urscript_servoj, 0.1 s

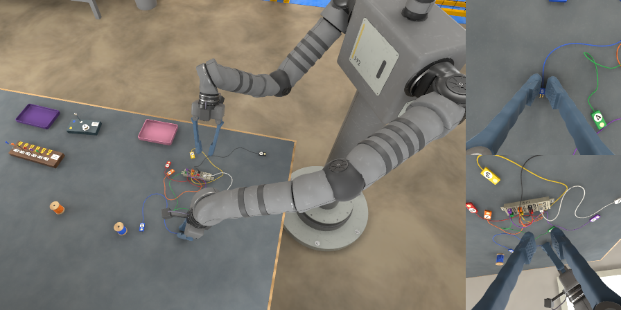R joints 42 -8 -10 86 71 -128 11, 645 2 122, 28 48 -83, -86 51 1, 24. L joints 86 21 -115 44 -84 52 -20, 786 215 17, 37 -18 -91, -44 -90 0, 8. Camera 730 610 1016, -16 -52 -84, -95 31 -2
servoj([0.7254, -0.1458, -0.1743, 1.5046, 1.2374, -2.2359, 0.1923]) # right
rq_move(206) # right
servoj([1.4940, 0.3621, -2.0096, 0.7693, -1.4624, 0.9038, -0.3529]) # left
rq_move(239) # left

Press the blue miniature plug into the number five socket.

servoj([0.7262, -0.1458, -0.1743, 1.5023, 1.2364, -2.2341, 0.1907]) # right
servoj([1.4899, 0.3599, -2.0099, 0.7653, -1.4630, 0.9007, -0.3527]) # left
